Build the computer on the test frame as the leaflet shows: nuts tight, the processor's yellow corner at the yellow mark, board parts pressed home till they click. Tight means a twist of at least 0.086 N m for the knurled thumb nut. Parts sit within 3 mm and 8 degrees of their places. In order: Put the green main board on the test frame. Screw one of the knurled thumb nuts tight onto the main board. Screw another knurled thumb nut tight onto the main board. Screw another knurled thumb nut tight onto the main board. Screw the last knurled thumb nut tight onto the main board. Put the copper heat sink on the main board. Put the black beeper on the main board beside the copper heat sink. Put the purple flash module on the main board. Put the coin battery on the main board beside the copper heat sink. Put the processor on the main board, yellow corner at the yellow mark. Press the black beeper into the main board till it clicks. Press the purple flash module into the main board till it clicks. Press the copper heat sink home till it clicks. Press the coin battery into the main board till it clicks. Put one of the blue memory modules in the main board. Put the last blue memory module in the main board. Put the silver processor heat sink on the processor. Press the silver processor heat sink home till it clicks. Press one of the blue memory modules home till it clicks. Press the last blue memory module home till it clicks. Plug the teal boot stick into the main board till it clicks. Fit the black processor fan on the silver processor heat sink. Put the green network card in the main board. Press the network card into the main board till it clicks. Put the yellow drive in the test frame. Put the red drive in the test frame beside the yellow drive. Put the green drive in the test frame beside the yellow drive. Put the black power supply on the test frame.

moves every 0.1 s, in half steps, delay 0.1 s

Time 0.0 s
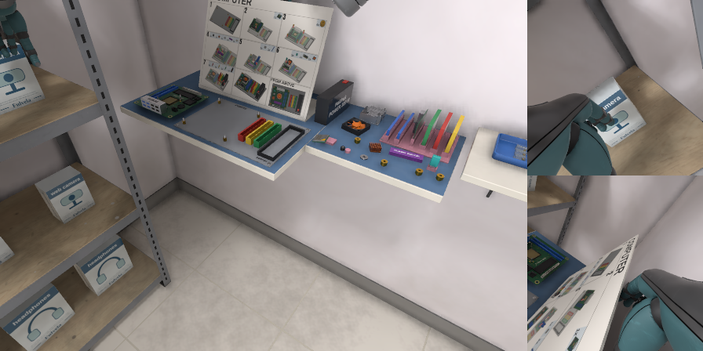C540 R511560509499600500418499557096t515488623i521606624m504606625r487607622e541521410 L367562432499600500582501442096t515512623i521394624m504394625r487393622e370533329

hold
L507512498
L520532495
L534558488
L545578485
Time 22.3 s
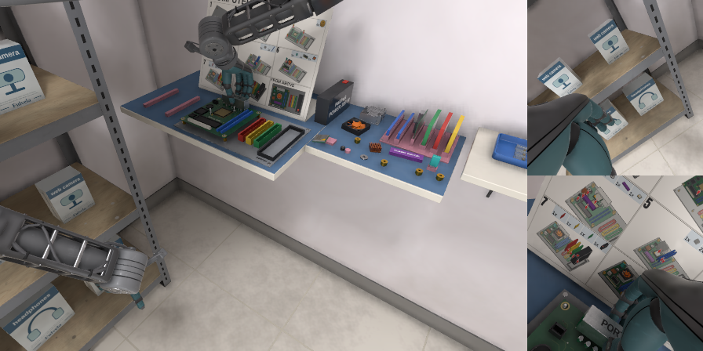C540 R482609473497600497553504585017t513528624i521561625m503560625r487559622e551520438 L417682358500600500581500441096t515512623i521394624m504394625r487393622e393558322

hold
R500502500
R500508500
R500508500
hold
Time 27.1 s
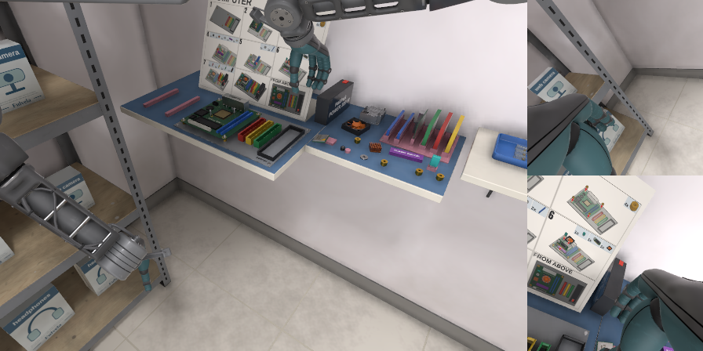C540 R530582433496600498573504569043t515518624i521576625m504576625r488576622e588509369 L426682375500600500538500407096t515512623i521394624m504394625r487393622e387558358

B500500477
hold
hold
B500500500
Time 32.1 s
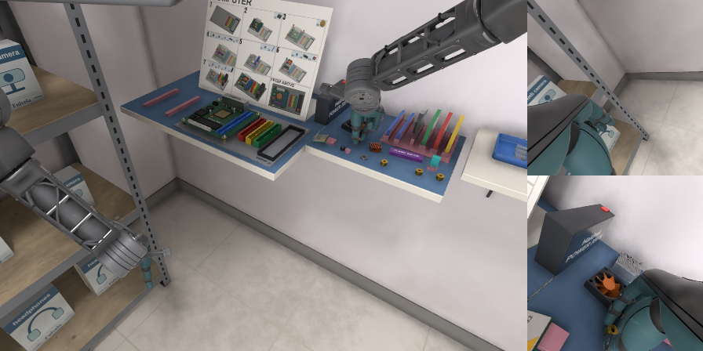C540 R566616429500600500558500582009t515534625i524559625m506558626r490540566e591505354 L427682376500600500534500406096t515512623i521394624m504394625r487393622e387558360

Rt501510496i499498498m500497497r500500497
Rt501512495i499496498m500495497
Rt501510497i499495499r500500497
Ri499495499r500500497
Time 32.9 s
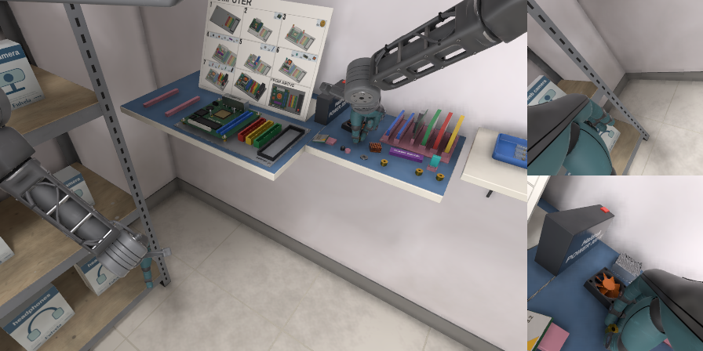C540 R565614429500600500558500582007t515537624i524559625m506559625r490540560e591504354 L427682376500600500534500406096t515512623i521394624m504394625r487393622e387558360

R500468500
R500474500
Rr499501498
hold
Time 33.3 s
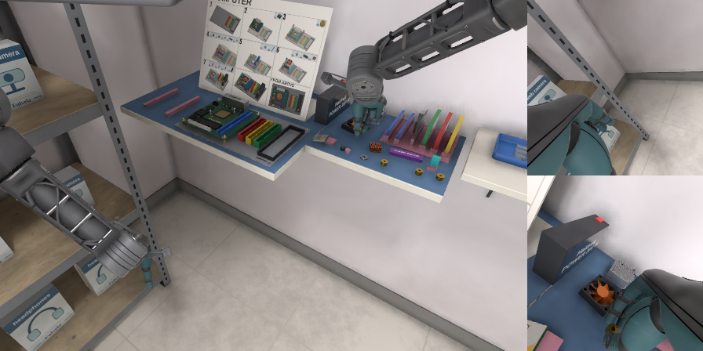C540 R565609429500600500558500582007t515537624i524559625m506559625r490541557e592501353 L427682376500600500534500406096t515512623i521394624m504394625r487393622e387558360

hold
R490492506498494499500
R476484512498488499500
R452470525500478500500
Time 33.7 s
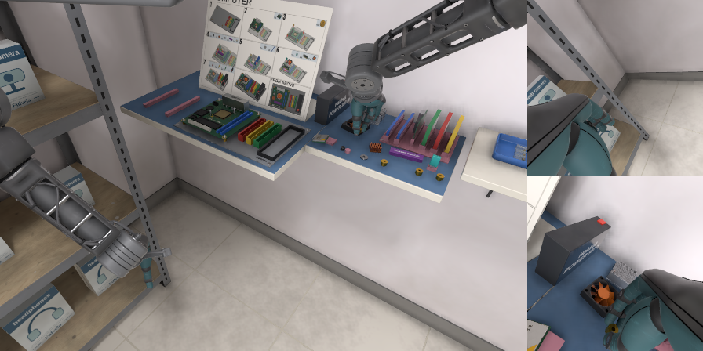C540 R563608430500600500554500584007t515537624i524559625m506559625r489542556e592501353 L427682376500600500534500406096t515512623i521394624m504394625r487393622e387558360

R429462533500468500500e499500518
R410464543500460500500e497508528
R400476548500456500500
R394490549500452500500
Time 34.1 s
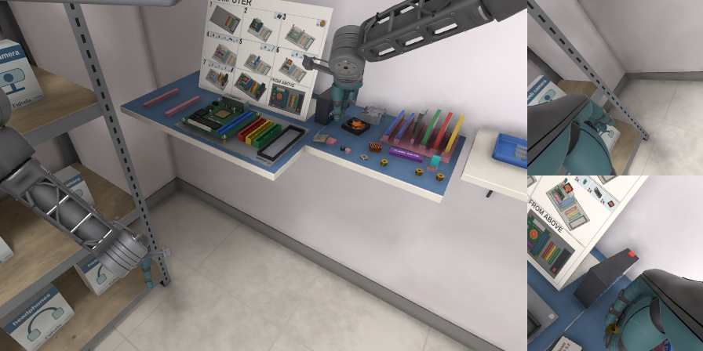C540 R546601438500600500530500595007t515537624i524559625m506559625r489542556e591503358 L427682376500600500534500406096t515512623i521394624m504394625r487393622e387558360

R392498550500452500500
R394500551499452502500
R394500551499452502500
R396506549500452500500t499509497i499495498r500501500e468532568
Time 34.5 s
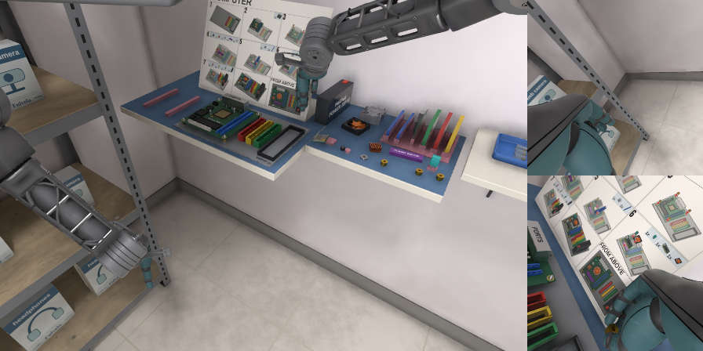C540 R524601449500600499496501600007t515537624i524559625m506559625r489542556e586512369 L427682376500600500534500406096t515512623i521394624m504394625r487393622e387558360

R396514549500452500500m500496499e462530575
R405526545502456501500m500495499e456530571
R418534538501462502500t501511496i499495498m500494498
R441530526499474502500t501513496i499494498m499493497
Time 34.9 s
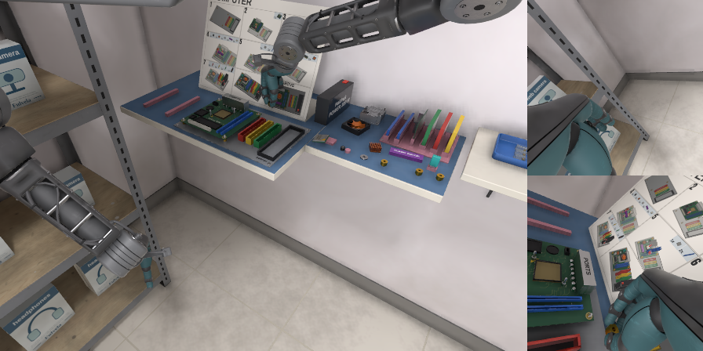C540 R504606458500600500464500593007t514537624i523559625m506559625r489543556e577518384 L427682376500600500534500406096t515512623i521394624m504394625r487393622e387558360

R464518517500484500500t501514495m499492496
R486510507t501511496i499495498m500494497
R496504501500498500500t501508498i499496499m500495498
hold
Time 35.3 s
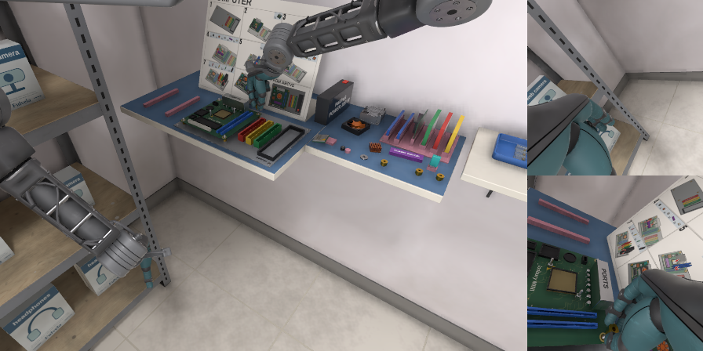C540 R499608460500600500458500591007t514537624i524559625m506559625r489543556e574520388 L427682376500600500534500406096t515512623i521394624m504394625r487393622e387558360

Rt501508497
Rt501509497
R502504501
R502508501
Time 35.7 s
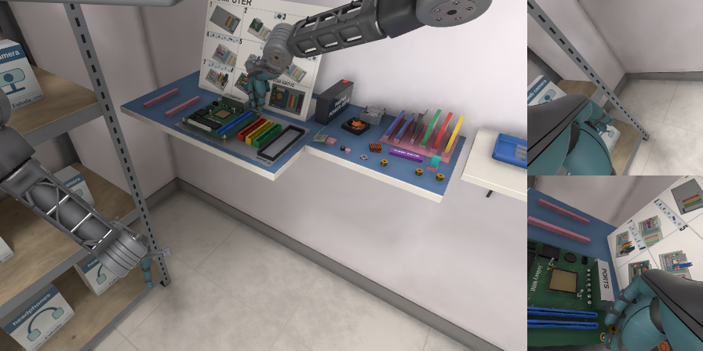C540 R500609460500600500458500591007t515537624i523559625m506559625r489543556e574520388 L427682376500600500534500406096t515512623i521394624m504394625r487393622e387558360

R500514500
R499516498
hold
hold
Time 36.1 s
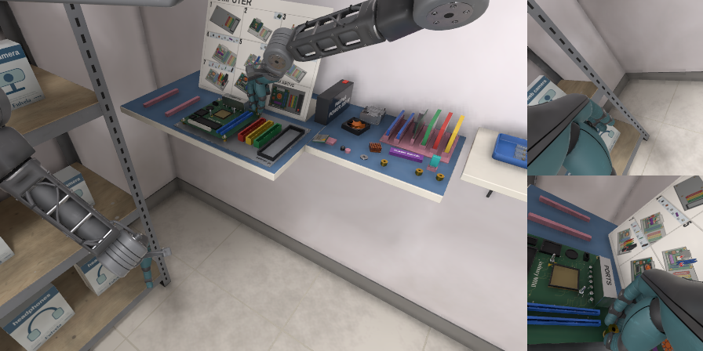C540 R500611460500600500458500591007t515537624i523559625m506559625r489543556e573522387 L427682376500600500534500406096t515512623i521394624m504394625r487393622e387558360

Rt500509497
Rt501511496i499495498m500494497
R498500499499506502500t501514495i499493498m500493497
R498502499500530500500
R498502499500558500500i499494498
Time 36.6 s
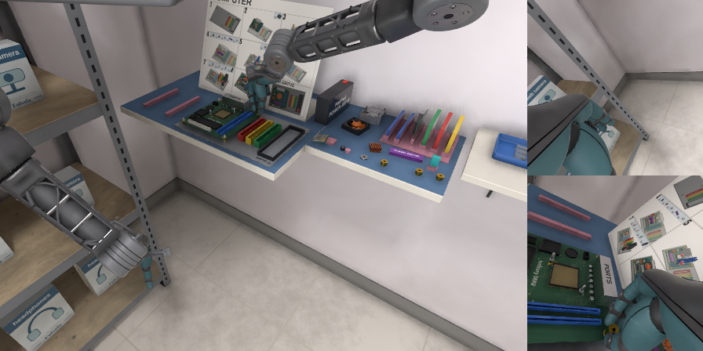C540 R500611461500600500461500592006t514537624i523558625m506558625r489543556e572524386 L427682376500600500534500406096t515512623i521394624m504394625r487393622e387558360

R498502499500584500500e461556482
R498502499501600498500
R498502499501608498500
R500502500501608498500e417560509
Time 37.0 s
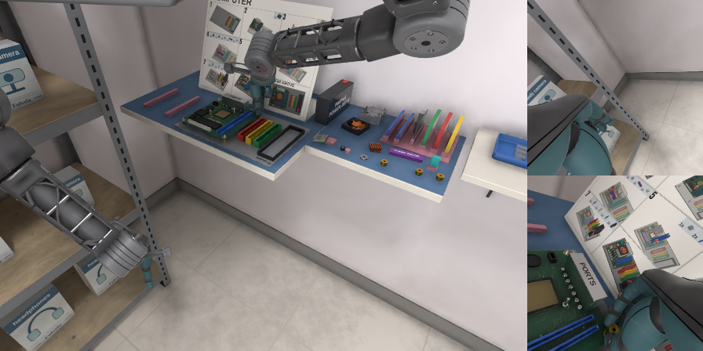C540 R499611461500600500521500598006t514537624i524558625m506558625r489543556e562536383 L427682376500600500534500406096t515512623i521394624m504394625r487393622e387558360

R500502500501596498500
R500500500501578498500
R501498498500546500500
R501496498
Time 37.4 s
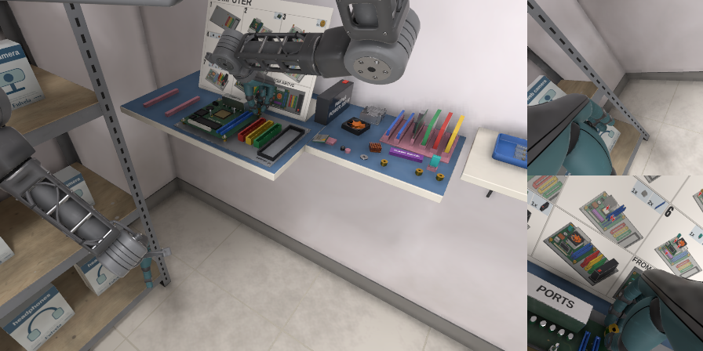C540 R499611461500600500574500567006t514537624i524558625m506559625r489543556e548544385 L427682376500600500534500406096t515512623i521394624m504394625r487393622e387558360

R502494499t502511496i499495498
R502494501499500498500t502513496i499494498
R502494501
R500494500t501513495
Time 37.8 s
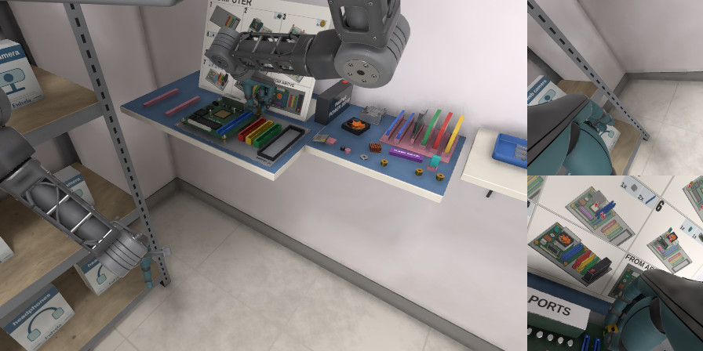C540 R499611461500600500577500564006t515537624i524559625m506558625r489543556e548544386 L427682376500600500534500406096t515512623i521394624m504394625r487393622e387558360

hold
hold
R504498501500494500500t500509497i499494498m500494498
R506502502500486500500t500503499i499498499m500498499
R505500503500464500500t500499500i500501500m500501500e538480498
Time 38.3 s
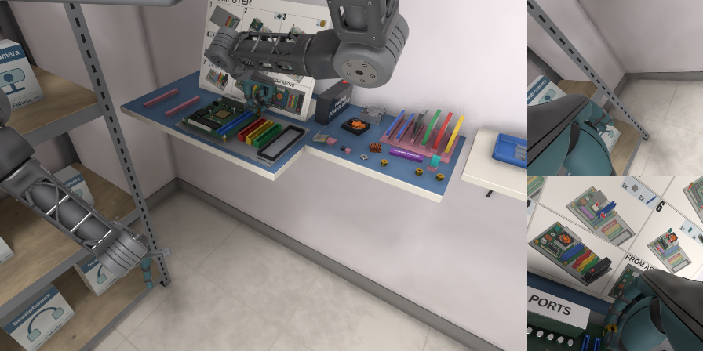C540 R499611461500600500575500566006t515537624i525559625m506558625r489543556e549544385 L427682376500600500534500406096t515512623i521394624m504394625r487393622e387558360

R503500503500440500500t500497500i500504500m500504500
R503500503500412500500t500497500i500505500m500505500
R501502502499390502500i500503500e587440492
R500500500499380502500
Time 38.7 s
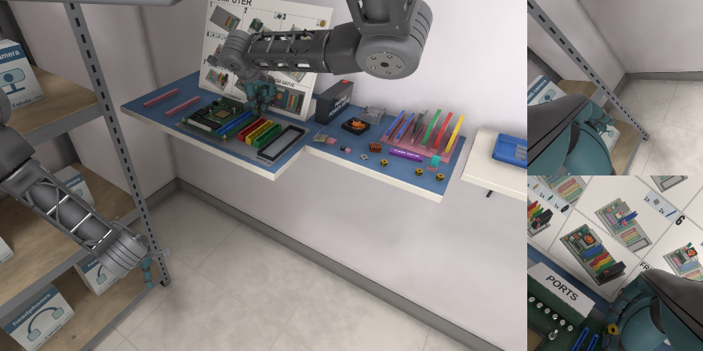C540 R499611461501600500536500593015t516533624i524563625m506562625r489543556e562535384 L427682376500600500534500406096t515512623i521394624m504394625r487393622e387558360

R501498498499380502500t499499500i499497500m500496500r501497510e569422512
R497498497501392502500
R500496500501418502500i500496500
R500498500501480502500i500497500m501500500
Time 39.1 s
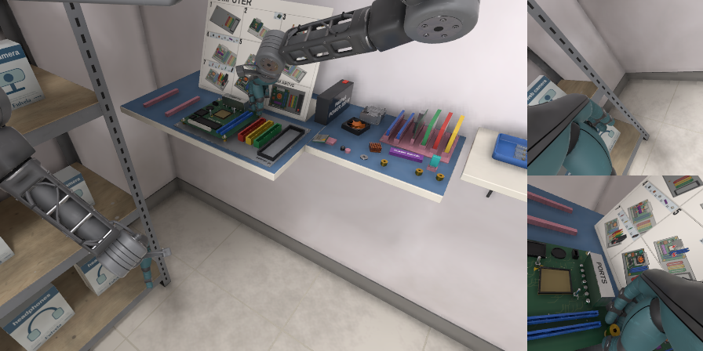C540 R499612461501600500459501591013t515532624i523561625m506560625r490540565e573521388 L427682376500600500534500406096t515512623i521394624m504394625r487393622e387558360

R499498502499544502500t500499500i500497500e489532480
R499502498500590500500t500503499i499500500m500499499
R499500502500612500500t501514496i499496498m499493497r500501498e445572479
R502498501502620501500t503523492i498491497m499488495r500500497
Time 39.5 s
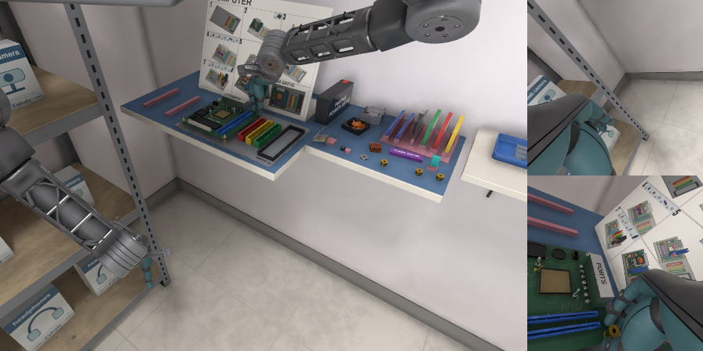C540 R499611461500600499493501600012t515533624i523559625m506560625r490540566e567532383 L427682376500600500534500406096t515512623i521394624m504394625r487393622e387558360

R501498502502618499500t503524490i498489496m499487494e416566507
R502498501501606498500t502516494i499493498m500492497r500499499
R502496501501582498500t500503499i500500499m500500499r500500502
R504498501501518498500t499494501i500505501m501506501r500500503
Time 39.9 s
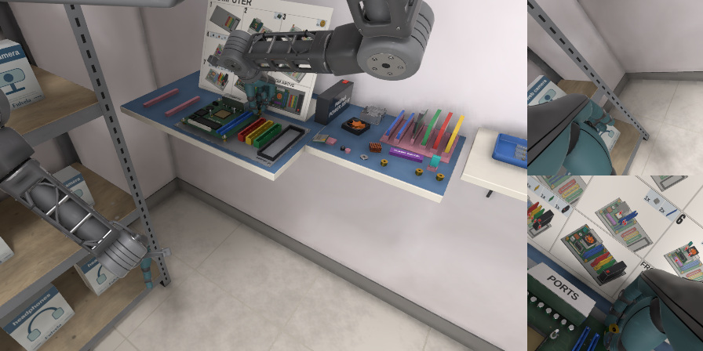C540 R499611461499600500565501576006t516537623i523558625m506558625r490540563e551543385 L427682376500600500534500406096t515512623i521394624m504394625r487393622e387559360

R504498501501454498500t499493502i500506501m500506501e540476498
R504498501501408498500t500492502i500505501m500505501
R499500502500388500500t500496500m500502500
R496502499500380500500t500499500i500501500e582428501
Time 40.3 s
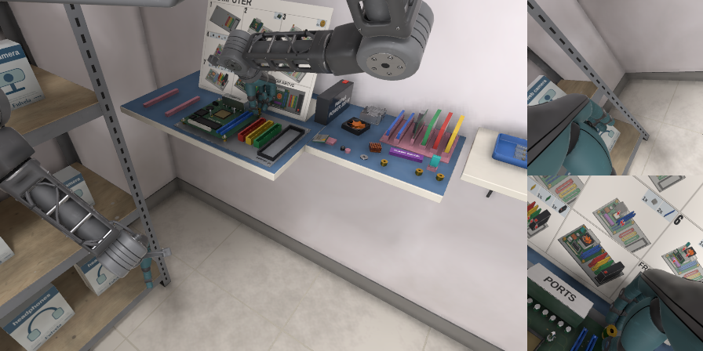C540 R500611461501600500536500593020t515529625i524564626m506564625r490540566e562536383 L427682376500600500534500406096t515512623i521394624m504394625r487393622e387558360

R497500497499380502500t500508500i500494500m500495500
R499498498499392502500t500506500
R501498498499418502500t500506500i500494500m500495500
R500498500499480502500t500503499i500498499m500499499
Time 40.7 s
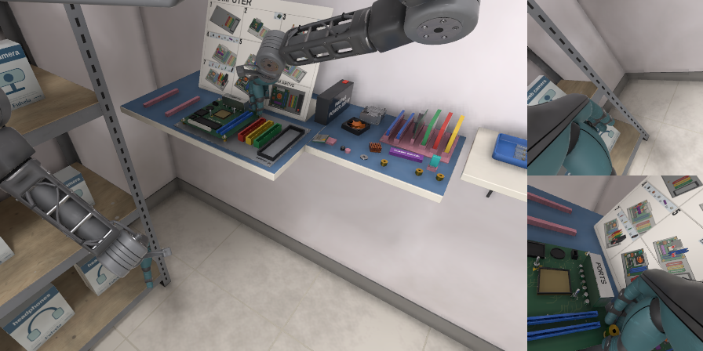C540 R499612461501600500459500591011t515534625i524560626m506561626r490540566e573522388 L427682376500600500534500406096t515512623i521394624m504394625r487393622e387558360

R499498502499544502500t501513495i499494497m500495497r500500498e487530480
R498500499500590500500t502524491i498490496m500491496r500500497
R499498502502610501500t503521492e444572477
R501498502502620501500t503522491i498490496m499489495r500500497
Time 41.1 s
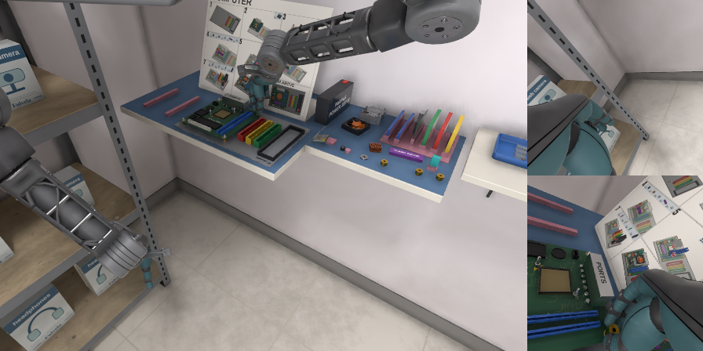C540 R499612461500600499493501600007t514537624i524558625m506559625r490540564e567532383 L427682376500600500534500406096t515512623i521394624m504394625r487393622e387558360

R501498502502618499500t503517493i498492497m499492496e414568506
R501498502501606498500t501506498i499498499m500498499r500500501
R504496501501580498500t500499500i500501500m501502500
R504496501501518498500t500497500i500504500m501504500
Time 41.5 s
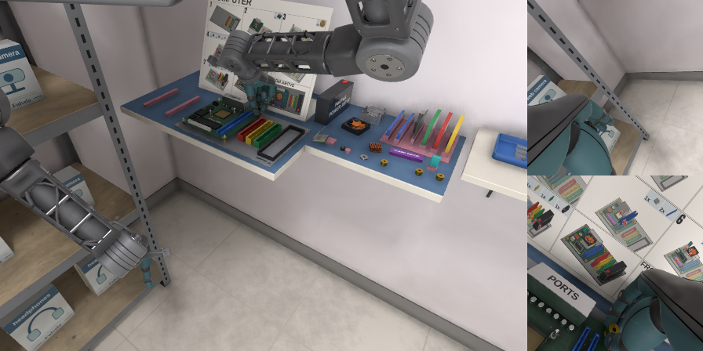C540 R499611461499600500566501575007t513536624i523558625m506559625r490540563e550543384 L427682376500600500534500406096t515512623i521394624m504394625r487393622e387558360

R504498501501454498500t500497500i500504500m500504500e542476499
R502500501501408498500
R500500500500388500500t500499500m500501500
R498502499498380499500e582428501
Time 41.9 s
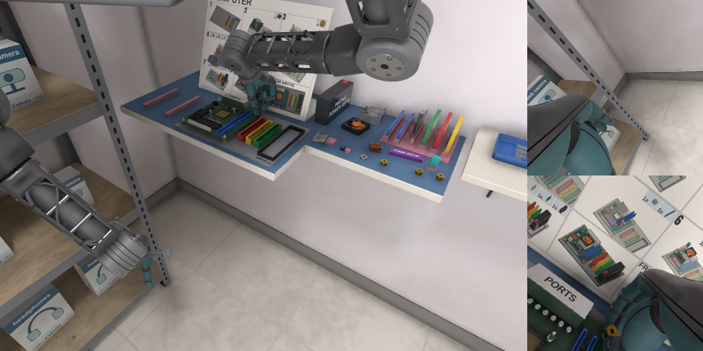C540 R499611461500600500535500593016t514532624i524562625m506563625r490540564e562536383 L427682376500600500534500406096t515512623i521394624m504394625r487393622e387558360

R499500498498380501500t502505500i500497500m500496500r500500502
R499498498499392502500m500497501
R499498498501418502500t501502501i500496501m500497501
R498498499501480502500t500501500i500498501e508482510
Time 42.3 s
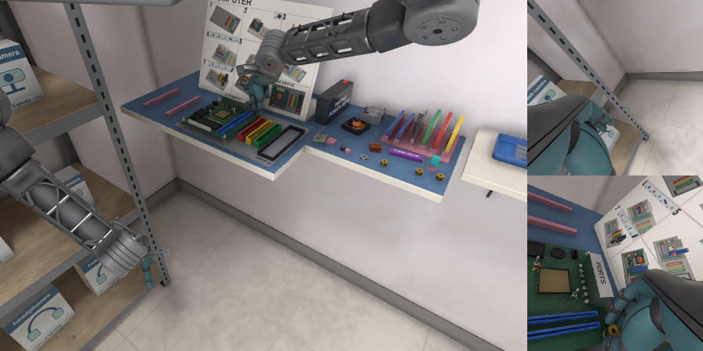C540 R499611461501600500459501591011t515534625i524560625m507561625r490540565e573522387 L427682376500600500534500406096t515512623i521394624m504394625r487393622e387558360

R498500501499544502500t500510497i499497499m499496498r500500499
R498502499499590502500t502522491i498492496m499492495r500500497
R499500502500612500500t503527488i498489495m499489494e444574477
R501498502502620501500r500500497
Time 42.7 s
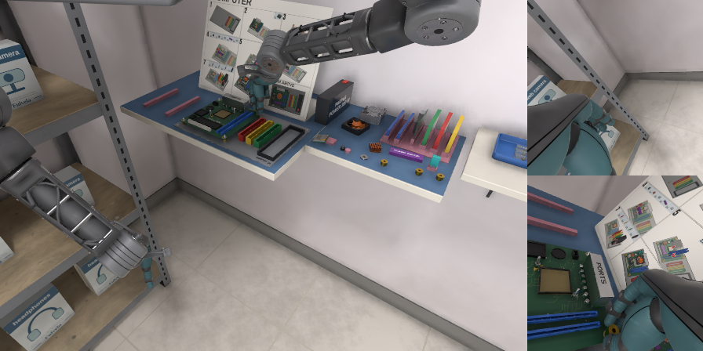C540 R499612461500600499493501600007t514537624i523558625m506559624r490540564e566532383 L427682376500600500534500406096t515512623i521394624m504394625r487393622e387558360

R501496504502618499500t503519493i499491497m500491497e414566506
R503496503501606498500t501506498i499497499m500497499r500500501
R503496503501582498500t500498500i499502500m500502500
R504498501501520498500t500497500i499504500m500504500
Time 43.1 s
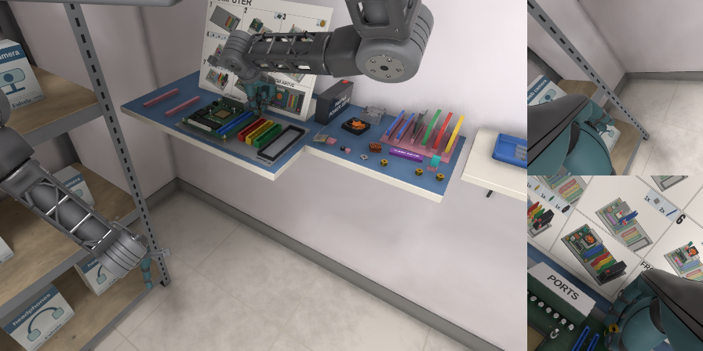C540 R499611461499600500565501576007t514536624i524558625m506558624r490540563e550544384 L427682376499600500534500406096t515512623i521394624m504394625r487393622e387558360

R502498501501454498500t500498500i500504500m500504500e542476499
R504500501501408498500
R499500502500388500500i500501500m500499500
R498500499498380499500t500501499m500499500e582430501
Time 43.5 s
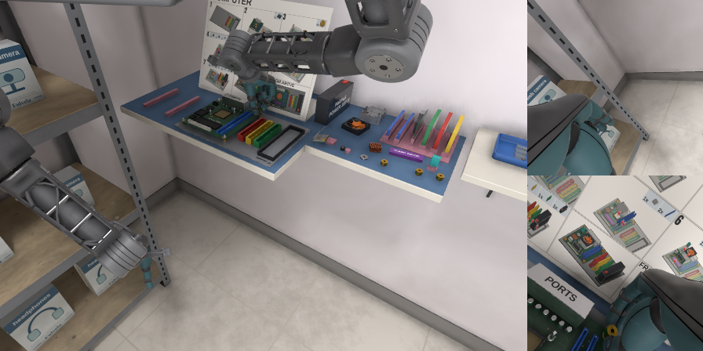C540 R500611461501600500536500593015t514532624i523562625m506562624r490540563e562536382 L427682376500600500534500406096t515512623i521394624m504394625r487393622e387558360

R497500497499380502500t501500500i500497501m500497501r500500503
R499498498499392502500m500497501
R499498498499418502500t501499501i500496501m500496501e532434537
R498498499499480502500t501503499i500499499m500499499
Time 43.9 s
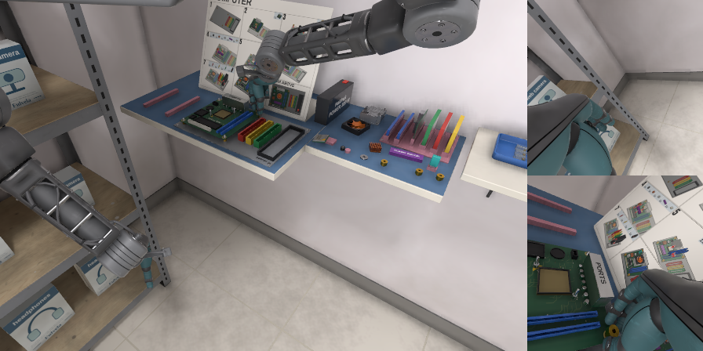C540 R499611461501600500459501591013t515532624i523560626m506560625r490540566e573522387 L427682376500600500534500406096t515512623i521394624m504394625r487393622e387558360

R500500500499544502500t501512497i499495498m500496498r500500498
R497504497499590502500t502522493i499491496m500492496r500500497
R498500501502610501500t503524491i498488495m500489495e445574475
R499498502502620501500t504524490i498487495m499488494r500500497
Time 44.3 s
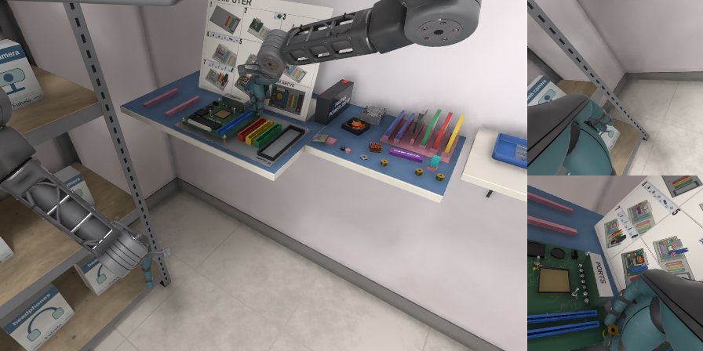C540 R499611461500600499493501600006t513536623i524557625m506558624r490540564e566532382 L427682376500600500534500406096t515512623i521394624m504394625r487393622e387558360

R501498502502618499500t506525490m499487494r500500497e414566506
R502498501501606498500m499488494
R502498501501588498500i497488495r500500497
R502498501501554498500
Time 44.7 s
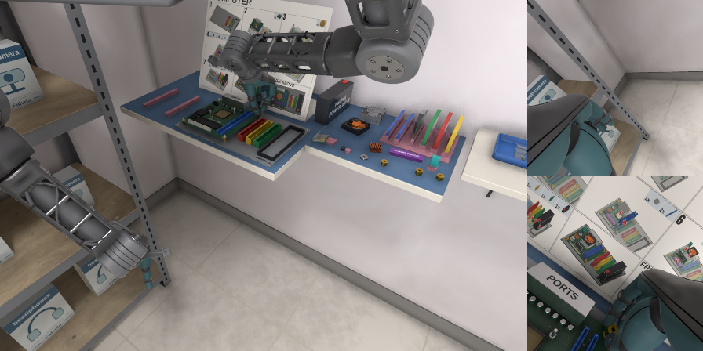C540 R499611461499600500565501576005t514537624i524557625m505556624r490540561e550544383 L427682376500600500534500406096t515512623i521394624m504394625r487393622e387558360

Ri497487495m500490495r500501497
hold
hold
R502498501500494500500t504518493i497490496m500493496r500501499
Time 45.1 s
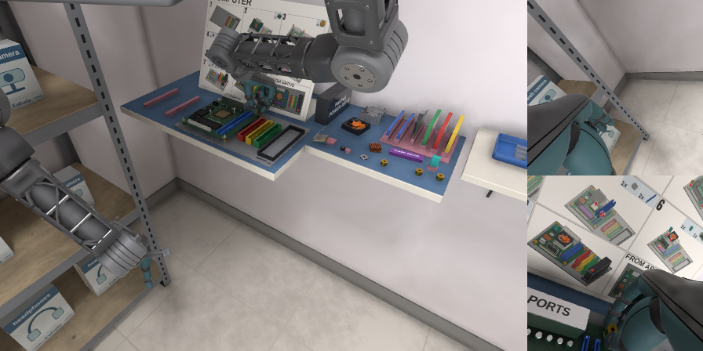C540 R499611461500600500577500564005t514537624i524557625m505556624r490541558e547545384 L427682376500600500534500406096t515512623i521394624m504394625r487393622e387558360

R502498501500486500500t501506498i499497499m500497499r499500500
R501500502500464500500t500499500i500501500m500501500r500499501e535482499
R501500502500440500500t500497500i500503500m500503500r500499501
R501500502500412500500t500496500i500505500m500505500
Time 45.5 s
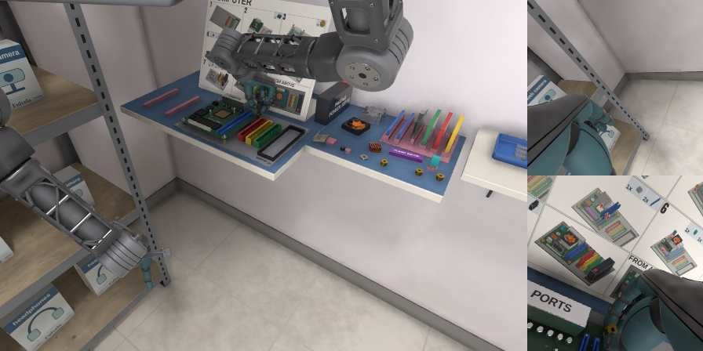C540 R499611461500600500564500577008t514534624i524558625m505556624r490541558e553542383 L427682376500600500534500406096t515512623i521394624m504394625r487393622e387558360

R499500502500390500500e586440494
R498500499500380500500i500502500
R499500498499382502500t500505500i499496500m501497501r500500508
R497500497499394502500m501497501e551426528
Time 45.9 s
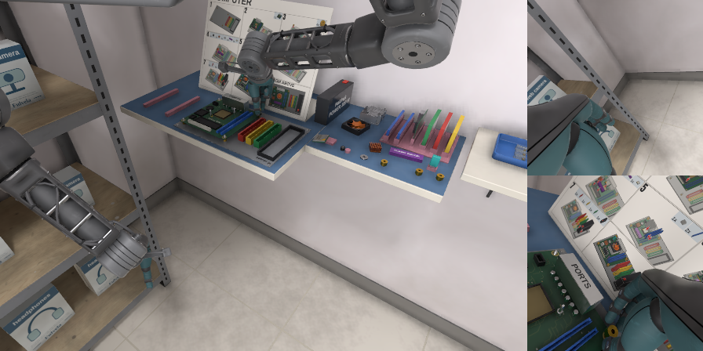C540 R499612461501600500493500600015t514532624i524563625m505561624r490540558e569529383 L427682376500600500534500406096t515512623i521394624m504394625r487393622e387558360

R498498499499418502500i500495500m501497500
R499498502499480502500t501504499i500499500
R498498501499544502500t502515495i499495498m499494497r500500498
R496500499499590502500t503524490i498491496m499491495r500500497e464566464
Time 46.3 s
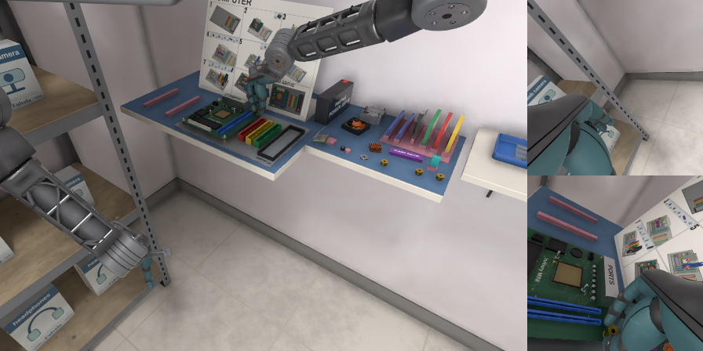C540 R500611461501600500459501591010t515534625i524559625m507558625r490540566e571525385 L427682376500600500534500406096t515512623i521394624m504394625r487393622e387558360

R498500501502612501500t503525489i498489495m499490494
R499498504502620499500t503524489m500489494r500500497e426574491
R501496502502618499500t502518493i498492497m500492497
R501496502502606499500t500506498i499497499m500497499r500500501
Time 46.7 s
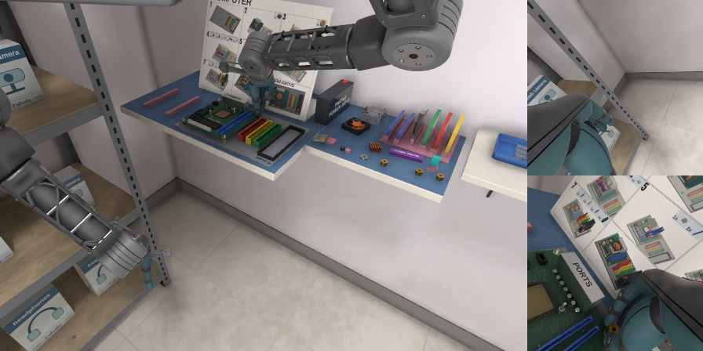C540 R499612461500600499534501594005t515537623i524558624m506557624r490541562e558540382 L427682376500600500534500406096t515512623i521394624m504394625r487393622e387559360

R502496501501582498500t500499500i500501500m500501500e426536514
R502498501501520498500t500497500i500503500m500503500
R501498502501454498500t500497500i500503500m500503500
R502500501500410500500e579454492
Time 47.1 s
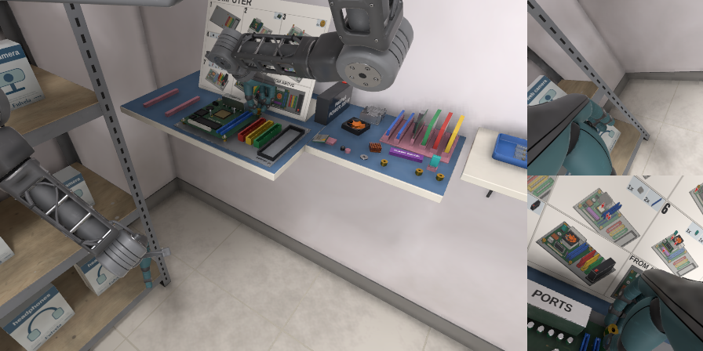C540 R499611461500600500566500576011t515534624i524560625m506560624r490540564e553543383 L427682376499600500534500406096t515512623i521394624m504394625r487393622e387558360

R499500502500388500500
R500500500500380500500
R499500498499380502500t500499501i500497501m500497501r500500502e573424515
R499498498499394502500
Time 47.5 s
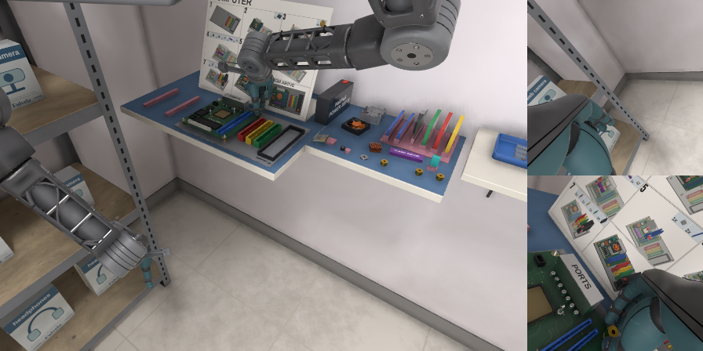C540 R499612461501600500494500600014t515532624i524562625m506561624r490541564e569529383 L427682376500600500534500406096t515512623i521394624m504394625r487393622e387558360

R500498500499418502500i500496500m500496500
R499500498499480502500t500506499i499498499m500498499
R498500499499544502500t501515496i499494498m500495498r500500498
R497502497499590502500t502525491i498490496m500491495r500500497e464564466
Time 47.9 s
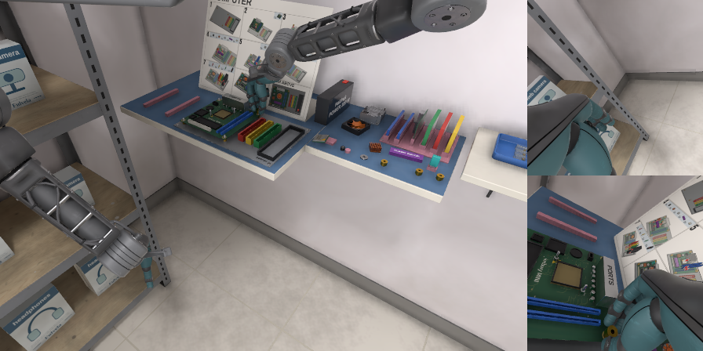C540 R500611461501600500459500591010t515533625i524558625m506558625r490541566e571526385 L427682376500600500534500406096t515512623i521394624m504394625r487393622e387558360

R498500501500612500500t504528489i498487495m499487494
R499498502502620501500t505525489m499487493r500500497
R499498502502620499500t504519493i498491497m499490496e412568504
R501498502501606498500t501506498i499497499m501498499r500500501
